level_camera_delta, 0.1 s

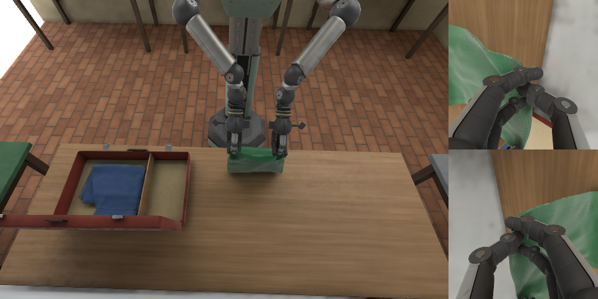R 47 816 483, -3 72 -70, 2 70 72, 0, tips 0 -7 144, 23 -13 139, 0 10 148, -23 -5 143. L 236 811 472, -3 71 -70, -2 -70 -71, 0, tips 0 2 141, 23 15 138, 0 -15 148, -23 8 141. Base. Camera 1100, 1 86 51, 100 -1 0

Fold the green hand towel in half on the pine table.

R498523489500500500500t500531478i500499500m500476489r500491494 L499523488499500500500t500478484i500500499m500526489r500505497 B500500500
